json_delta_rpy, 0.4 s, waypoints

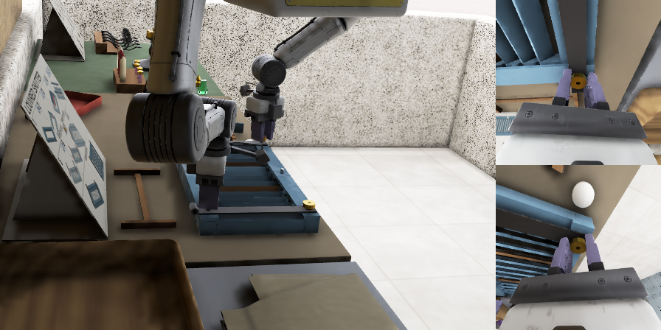R 400 -199 867, 0 0 -100, 19 -98 0, 24. L 84 138 868, 0 -1 -100, -83 55 0, 24. Base. Camera -954 761 1412, 77 -53 -36, -53 -84 9

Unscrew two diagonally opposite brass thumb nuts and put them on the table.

{"right": {"position": {"x": 0.5, "y": 0.8, "z": 4.5}, "rotation": {"roll": 0.0, "pitch": -0.1, "yaw": 37.1}, "grip": 0.15}, "left": {"position": {"x": -0.3, "y": 1.1, "z": 5.1}, "rotation": {"roll": 0.6, "pitch": -0.4, "yaw": 36.5}, "grip": 0.15}}
